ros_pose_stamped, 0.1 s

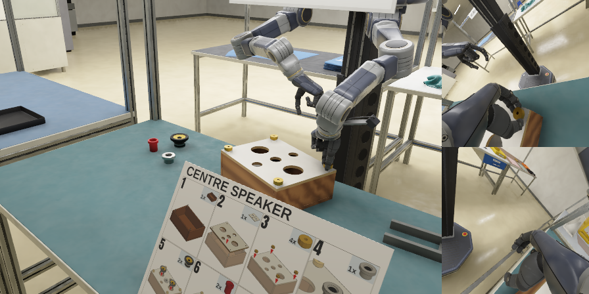R 346 162 1003, 0 0 -100, -67 74 0, 50, tips 14 14 124, 23 79 125, 6 80 125, -10 40 66, -22 39 59. L 487 390 937, 0 -1 -100, 72 70 -1, 18, tips 14 -28 124, 24 -63 126, 5 -61 126, -10 -42 56, -22 -42 51. Base. Camera 1300 1060 1433, -50 -76 -41, -84 55 1
right_pose: {position: {x: 0.3457, y: 0.1624, z: 1.0027}, orientation: {x: 0.360, y: -0.933, z: 0.001, w: 0.000}}
right_gripper: {position: 0.0503}
right_thumb: {thumb_x: 0.0144, thumb_y: 0.0141, thumb_z: 0.1241}
right_index: {index_x: 0.0235, index_y: 0.0793, index_z: 0.1251}
right_middle: {middle_x: 0.0063, middle_y: 0.0795, middle_z: 0.1254}
right_ring: {ring_x: -0.0100, ring_y: 0.0402, ring_z: 0.0660}
right_little: {little_x: -0.0218, little_y: 0.0391, little_z: 0.0592}
left_pose: {position: {x: 0.4872, y: 0.3897, z: 0.9369}, orientation: {x: 0.390, y: 0.921, z: -0.006, w: 0.002}}
left_gripper: {position: 0.0185}
left_thumb: {thumb_x: 0.0135, thumb_y: -0.0284, thumb_z: 0.1242}
left_index: {index_x: 0.0240, index_y: -0.0631, index_z: 0.1259}
left_middle: {middle_x: 0.0054, middle_y: -0.0607, middle_z: 0.1259}
left_ring: {ring_x: -0.0101, ring_y: -0.0425, ring_z: 0.0561}
left_little: {little_x: -0.0218, little_y: -0.0418, little_z: 0.0508}
base: {forward: 0.0000, left: 0.0000, turn_left: 0.000}

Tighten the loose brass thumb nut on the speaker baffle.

right_pose: {position: {x: 0.3459, y: 0.1628, z: 1.0026}, orientation: {x: 0.360, y: -0.933, z: 0.001, w: 0.000}}
right_gripper: {position: 0.0508}
right_thumb: {thumb_x: 0.0145, thumb_y: 0.0138, thumb_z: 0.1239}
right_index: {index_x: 0.0234, index_y: 0.0793, index_z: 0.1251}
right_middle: {middle_x: 0.0062, middle_y: 0.0796, middle_z: 0.1254}
right_ring: {ring_x: -0.0100, ring_y: 0.0402, ring_z: 0.0661}
right_little: {little_x: -0.0216, little_y: 0.0391, little_z: 0.0592}
left_pose: {position: {x: 0.4872, y: 0.3930, z: 0.9362}, orientation: {x: 0.192, y: 0.981, z: 0.001, w: 0.000}}
left_gripper: {position: 0.0221}
left_thumb: {thumb_x: 0.0134, thumb_y: -0.0259, thumb_z: 0.1242}
left_index: {index_x: 0.0240, index_y: -0.0656, index_z: 0.1259}
left_middle: {middle_x: 0.0054, middle_y: -0.0633, middle_z: 0.1259}
left_ring: {ring_x: -0.0106, ring_y: -0.0420, ring_z: 0.0567}
left_little: {little_x: -0.0212, little_y: -0.0414, little_z: 0.0510}
